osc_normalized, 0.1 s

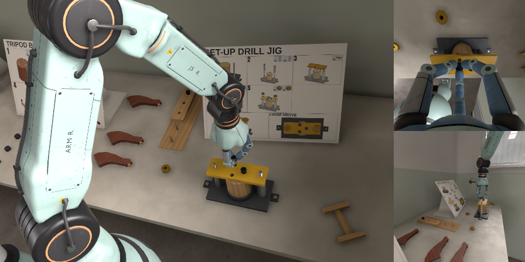R 324 -220 146, 1 -1 -100, -50 -87 0, 11, tips 0 -14 146, 12 6 146, -12 7 146. Base. Camera -183 -424 904, 57 33 -75, 31 -93 -17

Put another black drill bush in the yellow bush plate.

[0.000, 0.000, 0.000, 0.000, 0.000, 0.000, 1.00, 0.000, 0.000, 0.000, 0.000, 0.000, 0.000, 0.000, 0.000, 0.000, 0.000, 0.000, 0.000]
